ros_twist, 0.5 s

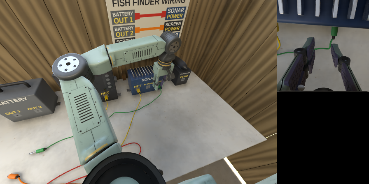R 633 -272 899, 8 0 -100, 6 -100 0, 32. Base. Head -17 47. Camera 232 -24 1321, 66 -20 -73, -30 -95 0

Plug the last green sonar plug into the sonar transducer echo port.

twist: {linear: {x: -0.059, y: 0.239, z: 0.020}, angular: {x: 0.00, y: 0.00, z: 0.60}}
gripper: {position: 0.032}
cmd_vel: {linear: {x: 0.000, y: 0.000}, angular: {z: 0.000}}
head: {pan: 0.00, tilt: 0.00}
